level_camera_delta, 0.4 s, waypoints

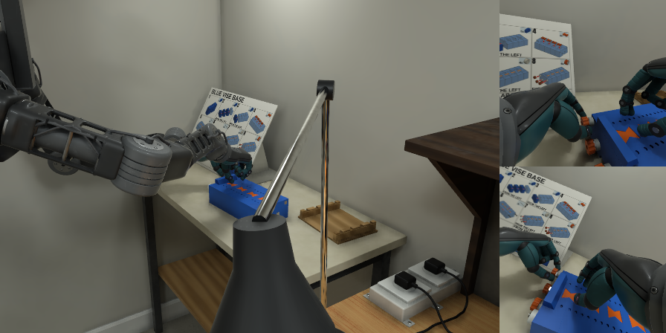R -41 509 1292, 2 95 32, 79 -21 58, 20, tips 15 29 124, 23 64 125, 6 64 125, -10 40 66. L -57 540 1380, 52 75 -40, -76 21 -61, 9, tips 16 -30 125, 17 -63 126, 6 -45 62, -10 -43 56. Base. Camera 595, 0 34 94, 100 0 0

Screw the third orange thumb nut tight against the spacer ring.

R500500500500500500501t500500500i500500500m500500500r500500500 L499500501500500500506t500504500i500496500m500500503r500501503 B500500500
